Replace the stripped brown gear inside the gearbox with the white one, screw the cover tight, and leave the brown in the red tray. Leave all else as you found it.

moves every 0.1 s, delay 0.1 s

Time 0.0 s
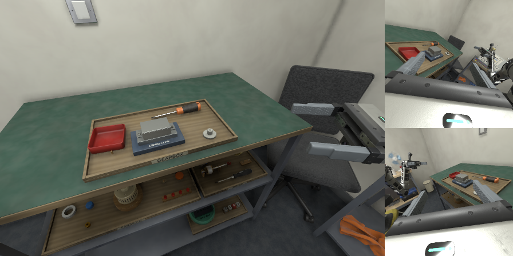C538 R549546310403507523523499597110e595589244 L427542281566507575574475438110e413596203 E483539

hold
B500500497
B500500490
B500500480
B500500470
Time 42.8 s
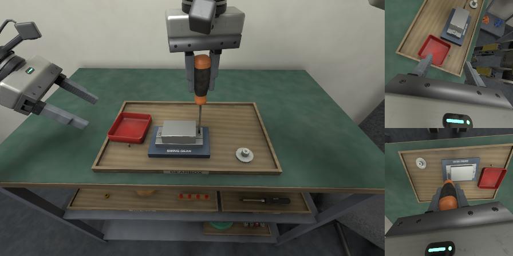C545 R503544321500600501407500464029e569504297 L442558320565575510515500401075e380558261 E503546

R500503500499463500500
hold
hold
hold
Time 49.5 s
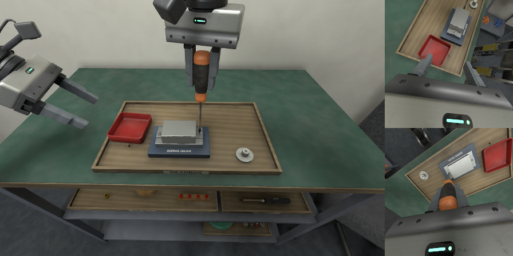C545 R503542321500600500413500550029e569498295 L442558320565575510515500401075e380558261 E503546

R500500500500559500500e500486494
R501499500500559500500
R500499500501560500500
R500500500500560500500
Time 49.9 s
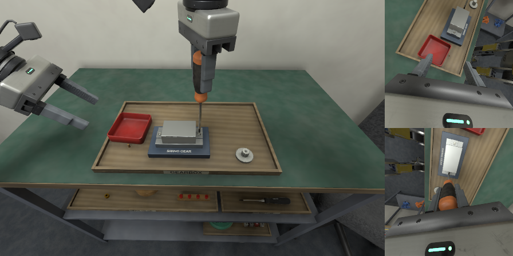C545 R503542321500600500482500598029e569493293 L442558320565575510515500401075e380558261 E503546

R500500500500559500500
R500500500500559500500
R500500499500559499500e496485492
R500499500500560499500
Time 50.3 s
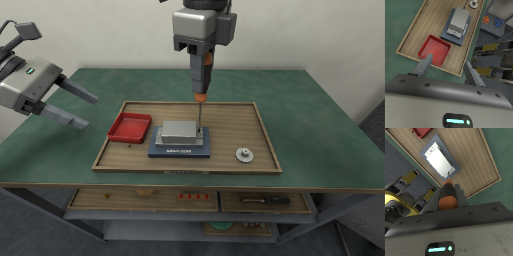C545 R503542321500600500555500584029e569490291 L442558320565575510515500401075e380558261 E503546

R500499500500560500500
R501500500500560500500
R501500500500559500500e494484490
R500499499501559500500
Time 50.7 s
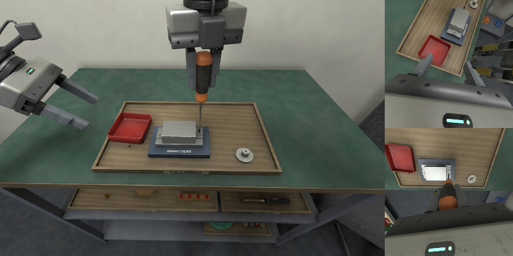C545 R503542321500600499599500511029e567484288 L442558320565575510515500401075e380558261 E503546

R499499499501559499500
R500500500500560500500
R500501500500556500500
R500504500500535500500
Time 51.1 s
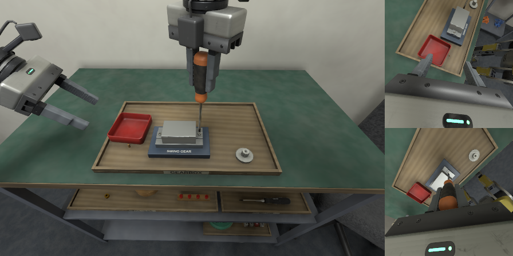C545 R503542321500600500573500431029e564478283 L442558320565575510515500401075e380558261 E503546

R500507500500509500500
R500506500499478500500
R500503500500454500500e507511508
R500503500500442500500
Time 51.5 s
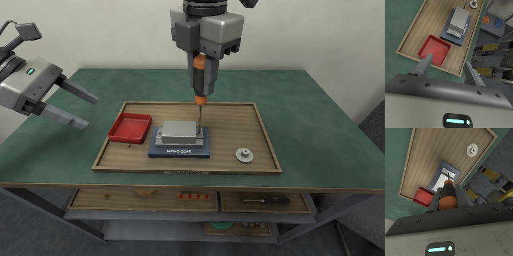C545 R503544321500600500574500433029e563477283 L442558320565575510515500401075e380558261 E503546

R501503500499439500500
R501503501499439500500
R501503501499440501500
R500503501499440500500e506514509
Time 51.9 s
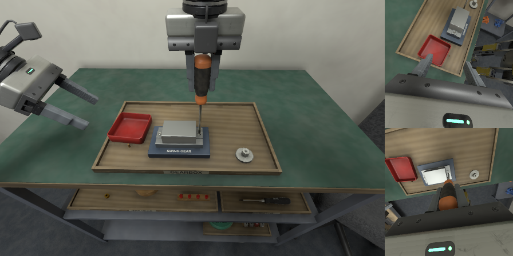C545 R503544321500600500599499513029e566483287 L442558320565575510515500401075e380558261 E503546

R500503500499439500500
R500503500500439500500
R500503500499439501500
R500503501499439500500e503514507
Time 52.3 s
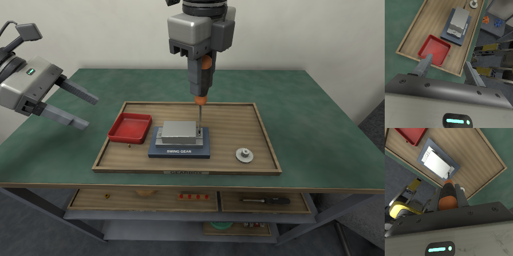C545 R503544321501600501554499584029e568489291 L442558320565575510515500401075e380558261 E503546

R500503500499439500500
R500503500499439500500
R500503500499439500500
R500503500499440500500
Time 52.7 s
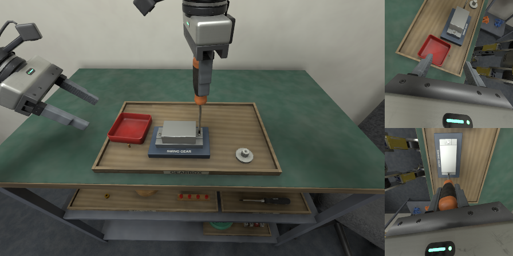C545 R503544322500600500470500595029e569494294 L442558320565575510515500401075e380558261 E503546

R500503500499440500500e501511504
R500503500499439500500
R500503500499439500500
R500503499499439500500
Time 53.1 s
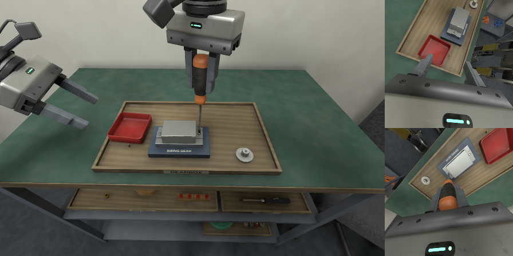C545 R503543322500600500404500528029e569500296 L442558320565575510515500401075e380558261 E503546

R500503499499439500500
R500503499499439500500e501509503
R501503500499444500500
R501503500500464500500
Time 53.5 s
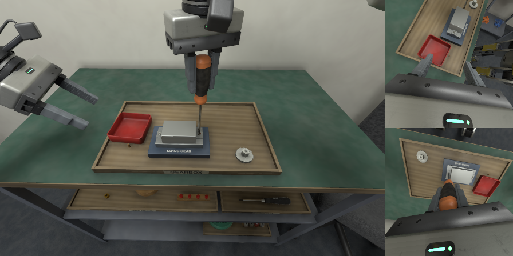C545 R503544321500600500416500447029e569503297 L442558320565575510515500401075e380558261 E503546

R500503500500485500500
hold
hold
R500496500
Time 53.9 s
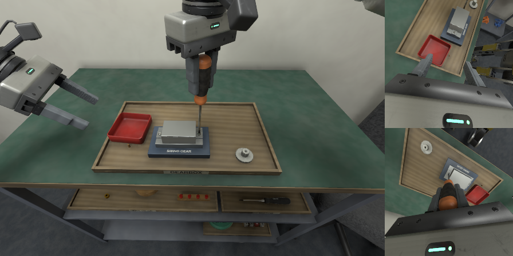C545 R503544321500600500423500436029e569504298 L442558320565575510515500401075e380558261 E503546

R500488500499503500500
R500478501500522500500e496483495
R500475500500543500500e496471489
R499483500500553500500e496473489
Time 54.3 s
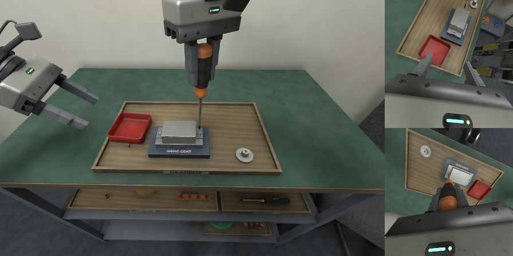C545 R503536321500600500407500463029e568497295 L442558320565575510515500401075e380558261 E503546

R496493501500555500500e496483493
R493498501500555500500e492488496
R489498501501555500500e489488496
R486498500500555500500e485488496
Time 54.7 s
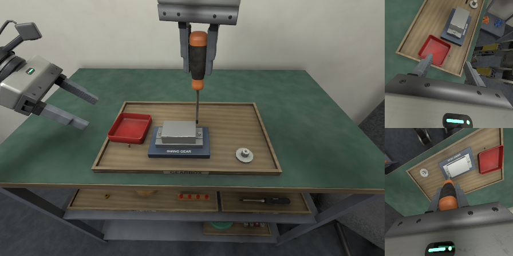C545 R500534321500600500405500532029e566492293 L442558320565575510515500401075e380558261 E503546

R483497501500555500500
R481498501500555500500
R480499501501555500500
R479499501501555500500
